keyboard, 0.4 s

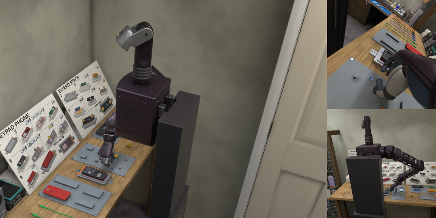R -148 1197 1377, 16 98 -6, -34 0 -94, 9, tips 14 24 90, 15 55 92, 5 37 62, -8 34 55, -18 33 50. Base. Camera 2077, 5 53 85, 100 -9 0

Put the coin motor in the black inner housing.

> d10 f16 s3
